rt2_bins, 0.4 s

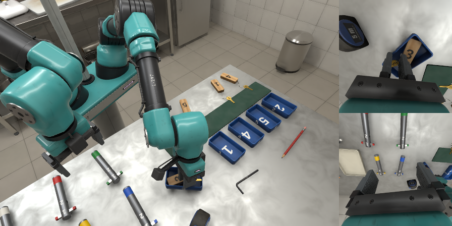R 527 -328 1068, 0 0 -100, 0 100 0, 94. L 732 -173 897, 10 -24 -97, -89 42 -20, 19. Camera 886 -383 1491, -45 49 -75, 79 60 -8

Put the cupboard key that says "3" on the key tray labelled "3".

0 128 128 128 128 128 128 0 128 128 121 128 128 128 219
